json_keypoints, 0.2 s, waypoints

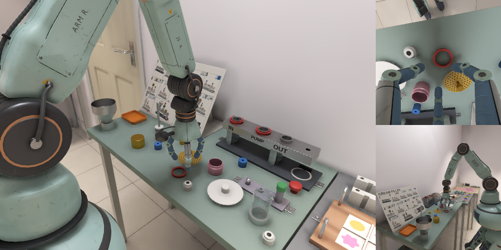R 351 -123 55, 1 -1 -100, 87 49 0, 63, tips 0 -39 146, 34 19 146, -34 20 146. Base. Camera -219 -378 519, 81 35 -48, 40 -92 0
{"arm": {"points": [350.3, -121.8, 174.9, 315.4, -142.8, 54.8, 387.4, -102.5, 55.1], "thumb": [0.0, -39.3, 146.4], "index": [34.1, 19.5, 146.4], "middle": [-33.9, 19.8, 146.4]}, "base": [0.0, 0.0, 0.000]}

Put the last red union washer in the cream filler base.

{"arm": {"points": [342.6, -105.4, 155.8, 306.7, -125.5, 35.7, 379.2, -85.4, 35.9], "thumb": [0.0, -39.2, 146.4], "index": [33.8, 19.2, 146.4], "middle": [-33.5, 19.7, 146.3]}, "base": [-0.1, 0.1, 0.000]}
